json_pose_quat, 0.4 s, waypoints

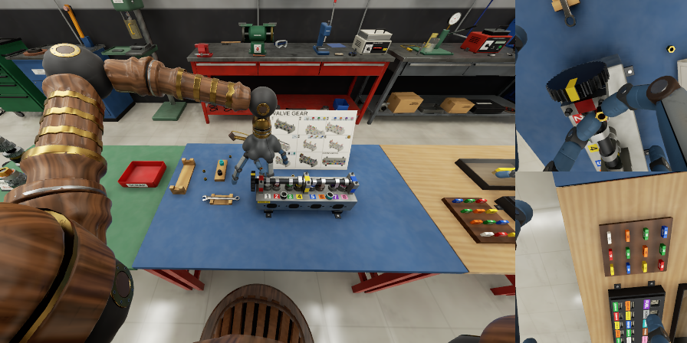R 500 -795 257, 0 0 -100, 74 -67 0, 195, tips 0 -110 179, 145 0 158, 0 110 179, -145 0 158. L 567 78 177, -1 0 -100, 79 61 -1, 8, tips 0 14 162, 115 0 177, 0 -14 161, -115 0 177. Base. Head 10 48. Camera 113 11 690, 65 12 -75, 18 -98 0
{"right": {"position": [0.500, -0.795, 0.257], "rotation": [0.000, -0.914, -0.407, 0.000], "gripper": 0.195, "thumb": [0.000, -0.110, 0.179], "index": [0.145, 0.000, 0.158], "middle": [0.000, 0.110, 0.179], "ring": [-0.145, 0.000, 0.158]}, "left": {"position": [0.567, 0.078, 0.177], "rotation": [0.003, -0.443, -0.896, 0.002], "gripper": 0.008, "thumb": [0.000, 0.014, 0.162], "index": [0.115, 0.000, 0.177], "middle": [0.000, -0.014, 0.161], "ring": [-0.115, 0.000, 0.177]}, "base": [0.000, 0.000, 0.000], "head": [0.176, 0.841]}

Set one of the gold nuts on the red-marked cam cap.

{"right": {"position": [0.500, -0.796, 0.257], "rotation": [0.001, -0.912, -0.410, -0.001], "middle": [0.000, 0.109, 0.179], "ring": [-0.146, 0.000, 0.157]}, "left": {"position": [0.567, 0.078, 0.165], "rotation": [0.004, -0.442, -0.897, 0.000], "gripper": 0.000, "thumb": [0.000, 0.011, 0.160], "middle": [0.000, -0.008, 0.157]}}
